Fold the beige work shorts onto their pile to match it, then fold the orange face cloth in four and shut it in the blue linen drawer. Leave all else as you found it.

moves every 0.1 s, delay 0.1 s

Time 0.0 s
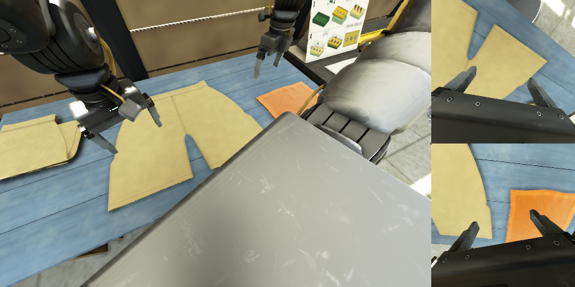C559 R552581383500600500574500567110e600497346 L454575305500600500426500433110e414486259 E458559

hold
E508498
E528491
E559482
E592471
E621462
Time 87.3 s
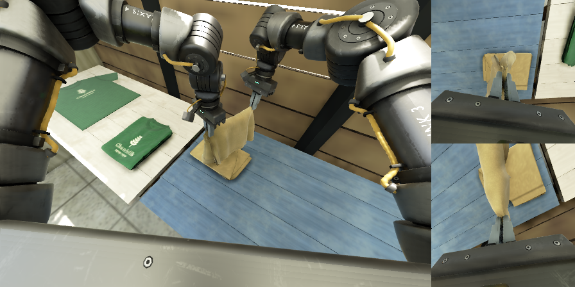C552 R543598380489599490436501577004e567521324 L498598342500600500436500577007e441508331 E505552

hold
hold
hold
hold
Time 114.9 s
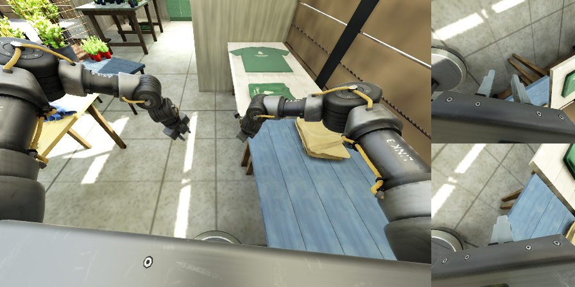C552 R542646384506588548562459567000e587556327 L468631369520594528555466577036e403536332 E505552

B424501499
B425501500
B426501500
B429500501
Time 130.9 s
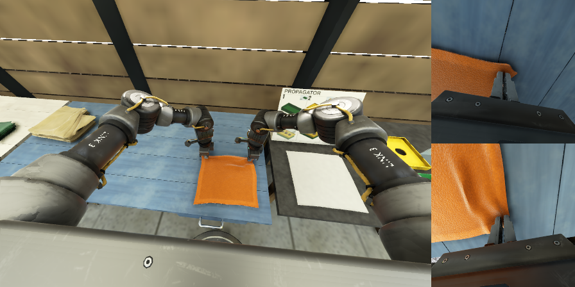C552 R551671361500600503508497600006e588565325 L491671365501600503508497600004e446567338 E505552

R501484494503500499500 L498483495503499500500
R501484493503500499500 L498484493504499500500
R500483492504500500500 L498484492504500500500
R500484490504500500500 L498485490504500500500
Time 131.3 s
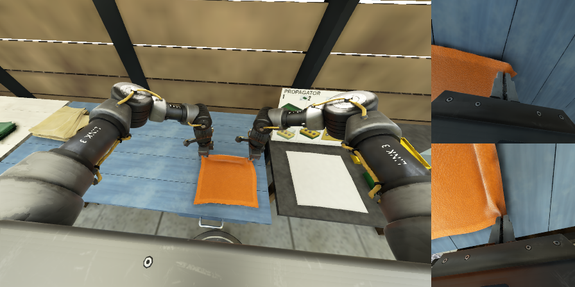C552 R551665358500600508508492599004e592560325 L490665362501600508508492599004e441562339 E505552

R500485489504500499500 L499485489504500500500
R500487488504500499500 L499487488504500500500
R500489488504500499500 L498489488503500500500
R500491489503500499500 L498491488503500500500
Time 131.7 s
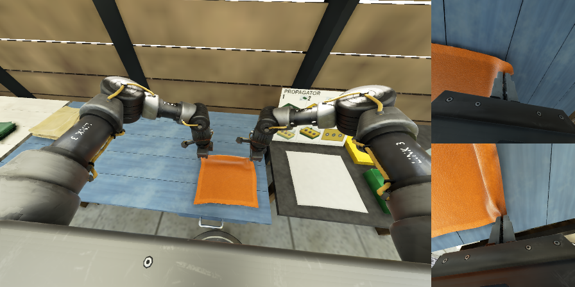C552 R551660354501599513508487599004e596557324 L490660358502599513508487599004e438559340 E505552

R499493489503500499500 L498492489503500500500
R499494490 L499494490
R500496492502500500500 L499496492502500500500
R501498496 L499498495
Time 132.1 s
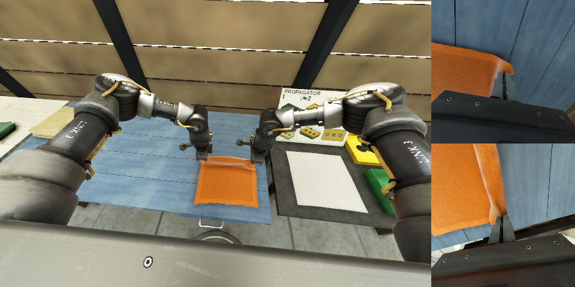C552 R550657350501599517508483598004e598555324 L490657354502599517508483598004e436557340 E505552

hold
hold
R500500500
R500499499501500499500
R501497497503500499500 L499497498503500500500
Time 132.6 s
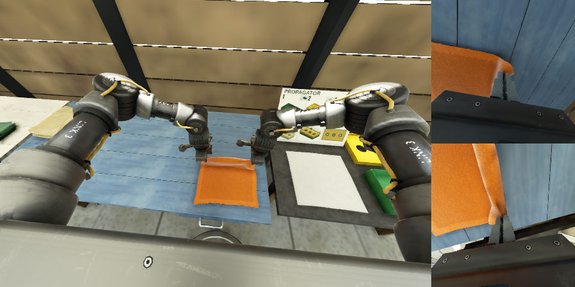C552 R550657349501599517508483598004e599554323 L489657353502598517507482598004e436557340 E505552

R501494496506500499500 L499493496506500500500
R501492495507500499500e501492500 L499491495507500500500e501492501
R501491495507500499500 L499491495507500500500e502491501
R501491495507500499500 L498491496507500500500
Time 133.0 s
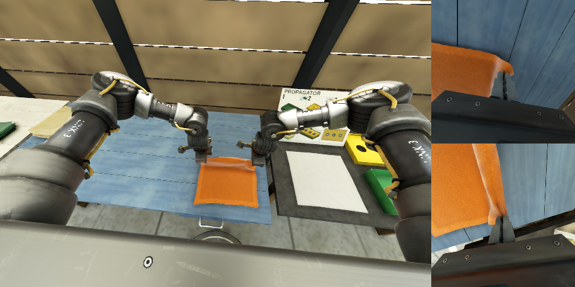C552 R550654347502597525508475597004e599552324 L489654352503597525507475597004e436554340 E505552

R501492495508500499500 L497492496507500500500
R502492495508500498500 L497492495508500500500
R502492496507500498500 L498492495507500500500
R502494497 L499495497505500500500
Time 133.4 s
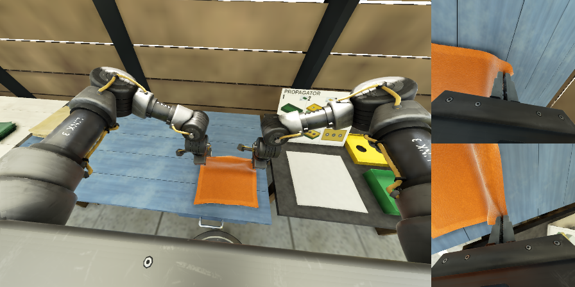C552 R550651345503594535507465593004e599551323 L489651350504594535507465593004e437553340 E505552

L498498500
hold
hold
hold
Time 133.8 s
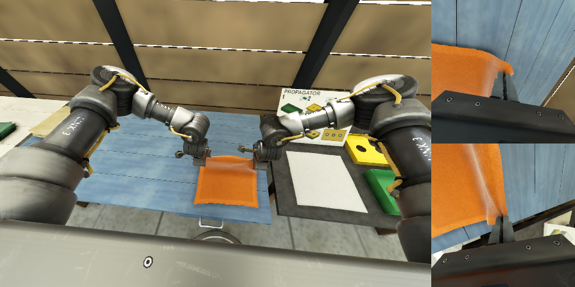C552 R550650345503593537507463593004e599550324 L489650349504593537507462592004e437553340 E505552

hold
B499500500
B490500500
B475500500
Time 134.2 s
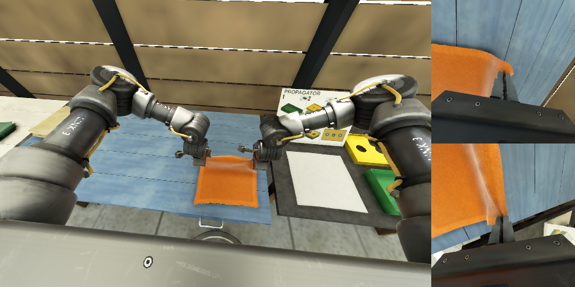C552 R550650345503593536507463593004e599550323 L489650349504593537507462592004e437553339 E505552

R501499498 B460500500
B453500500
R501496493502500499500 B455500500
B465500500
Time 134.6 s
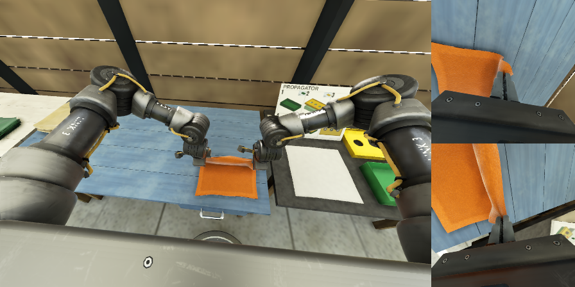C552 R550650344503593536507464593004e599550322 L489650349504593537507463593004e437553338 E505552

R502503503 L499502503 B483500500
hold
hold
hold
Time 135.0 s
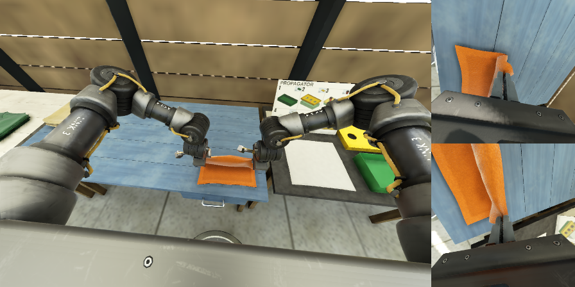C552 R550650345503593537507463593004e599550323 L489650349504593537507462592004e437553340 E505552

hold
hold
hold
hold
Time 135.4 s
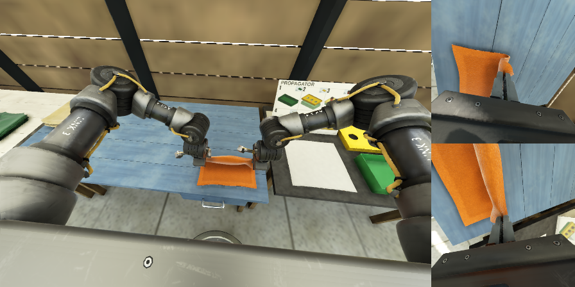C552 R550650345503593538507462592004e599551325 L489649350504593538507462592004e437553341 E505552

hold
hold
hold
R500499498500500500500 L500499498500500500500
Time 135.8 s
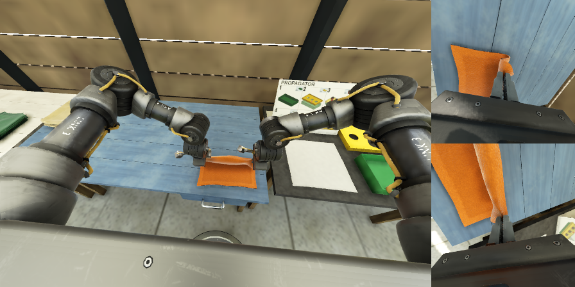C552 R550650345503593537507463593004e599550323 L489650349504593537507463592004e437553340 E505552

R500500500 L500500500
hold
hold
hold
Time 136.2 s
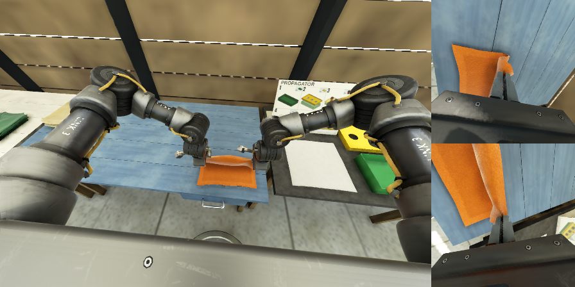C552 R550650345503593537507463593004e599550323 L489650349505593537507463592004e437553340 E505552

hold
hold
hold
R500502497501500499500 L499502498501500500500
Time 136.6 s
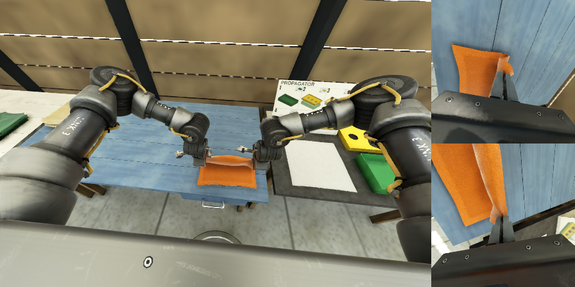C552 R550650345503593537507463593004e599551324 L489650349504593537507463592004e437553340 E505552

R500503494502500499500 L499503494502500500500
R500505491503500499500 L498505491503500500500
R500506491503500500500 L498506489503500500500
R500508489504500500500 L498508488503500501500
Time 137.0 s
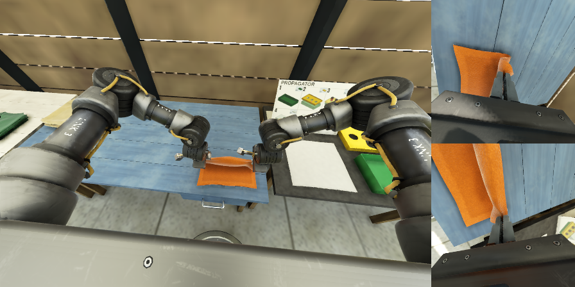C552 R550651342503592540507460592004e598553324 L489651347505592540507460591004e438555340 E505552

R500509488504501499500 L498509488504500501500
R500510487505501499500 L498510487505500500500
R499511487505500499500 L497511486505500500500
R499512487505500499500 L498512485505500500500
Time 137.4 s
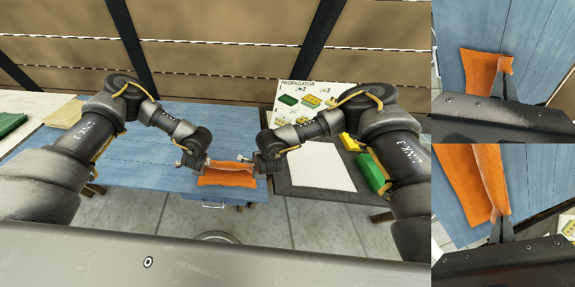C552 R549655338503589545507455589004e594558325 L488655342505589545507454589004e443560339 E505552

R500513487505500499500 L498513486505500500500
R500514487505500499500 L498514487505499500500e527510496
R500514488506500499500 L498515487505499500500e534506495
R500514489506501498500 L498515488505500501500e535509493
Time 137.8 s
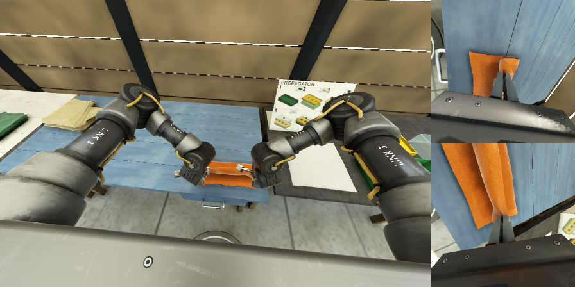C552 R549660332503586551506449586004e589565325 L488660336506586551506448585004e453564338 E505552

R501514490505501498500 L498514489505500501500e532512492
R500514492505501499500 L498514491505500500500e533511490
R500514493505500499500 L498513492505500500500e529513490
R501513494504500499500e476515499 L498512493504499500500e522515489
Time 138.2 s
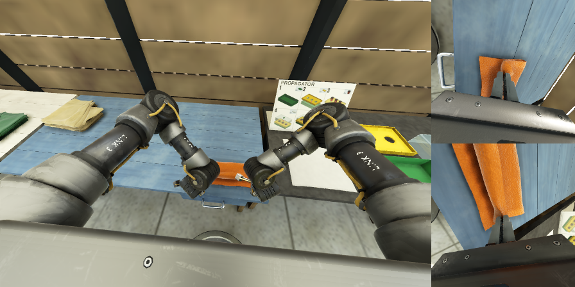C552 R549666329505582557506443582004e580573325 L487666332507582557506443582004e465569334 E505552

R501511495503501499500e474510498 L498511494503499501500
R500509496503501499500e476509499 L498509496503500501500
R500508497e480507498 L498508496
R501505498502500499500 L499505498502500500500
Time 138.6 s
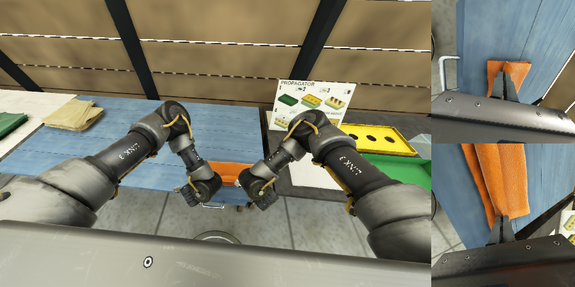C552 R548670326505579561506439579004e571577324 L487670330507579561506439579004e470575331 E505552

L499502499
hold
R501500501
hold
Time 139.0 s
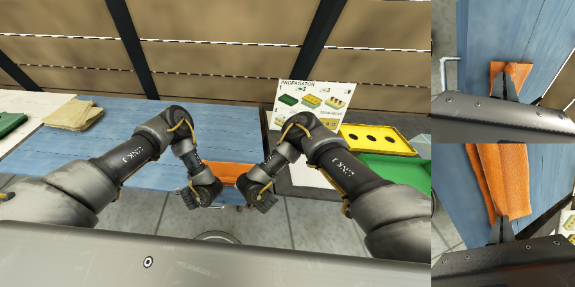C552 R548670326505579562506438578004e569577324 L487670329507579562506438578004e471576331 E505552

R501500501500501500510 L499500501500499501508
R501499500500501500508e496496501 L499499501
R502498500500500499518e492493503 L499497500500500500515
R500496499499500499500 L500496499499500500500
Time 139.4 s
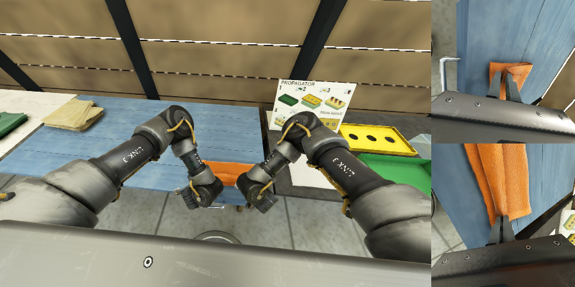C552 R549670326506579561506438578013e568576325 L487670329506579562506438578019e471575331 E505552

R499495498498500500517 L499496498498500500506
R500495496496500500500 L499495496496500501500
R500496494494500501500 L499496493493500501500
R500495491492500501500 L500495491491500501500
